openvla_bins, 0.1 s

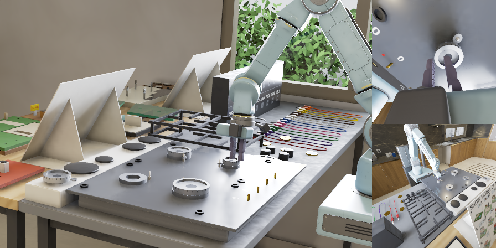R 154 93 1789, -9 99 8, -76 -12 64, 18. Base. Camera 585, 5 -97 -23

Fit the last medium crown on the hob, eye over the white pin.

129 125 127 128 128 128 65 128 128 128
